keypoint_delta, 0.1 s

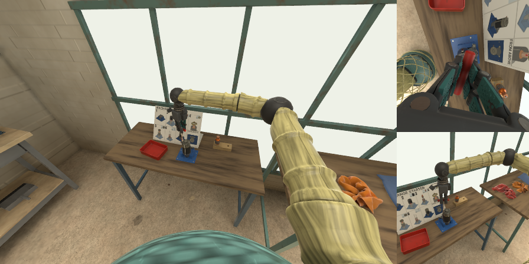R -113 545 681, 0 100 0, 65 0 76, 14. Camera 822, 0 64 76, 100 0 0

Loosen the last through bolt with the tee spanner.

R500498500505500516496500483
